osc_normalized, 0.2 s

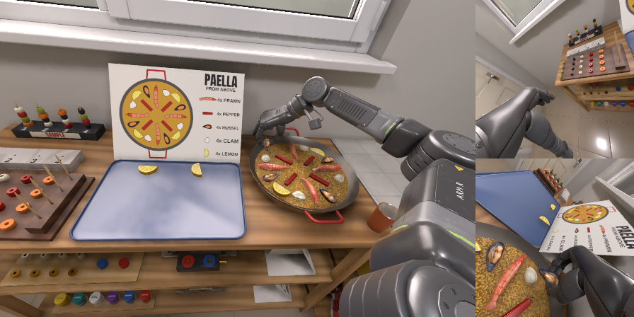R 494 -513 88, 16 -13 -98, 64 77 0, 20, tips 15 29 124, 24 63 125, 6 64 125, -10 43 56, -22 42 51. L 443 399 241, 0 0 -100, -100 0 0, 96, tips 15 12 123, 21 -106 124, 4 -106 125, -13 -107 122, -28 -104 102. Base. Head -39 34. Camera 138 -56 481, 56 -52 -65, -62 -78 10

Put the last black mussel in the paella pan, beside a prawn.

[-0.042, -0.254, -0.043, -0.009, -0.041, 0.358, 0.90, 0.000, 0.000, 0.000, 0.000, 0.000, 0.000, 0.000, 0.000, 0.000, 0.000, 0.000, 0.000, 0.000, 0.000, 0.000, 0.000, 0.000, 0.000, 0.000, 0.000, 0.000, -1.00, 0.000, 0.000, 0.000, 0.000, 0.000, 0.000, 0.000, 0.000, 0.000, 0.000, 0.000, 0.000, 0.000, 0.000, 0.000, 0.000, 0.000, 0.000, 0.000, 0.000]
